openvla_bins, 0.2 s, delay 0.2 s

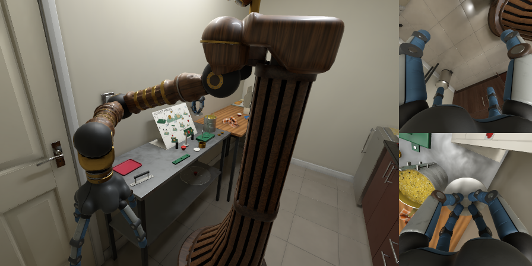R -22 -208 1900, -6 91 40, -51 -38 77, 23, tips 0 -21 179, 22 0 179, 0 22 179, -21 0 179. L -258 274 563, -6 92 39, 32 -36 88, 195, tips 0 110 179, 110 0 179, 0 -110 179, -110 0 179. Base. Camera 731, 6 -92 -40

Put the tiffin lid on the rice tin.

162 130 113 126 146 137 11 128 128 128 128 128 128 128 128 128 128 128 128 128 128 128 128 128 128 255 128 128 128 128 128 128 128 128 128 128 128 128 128 128 128
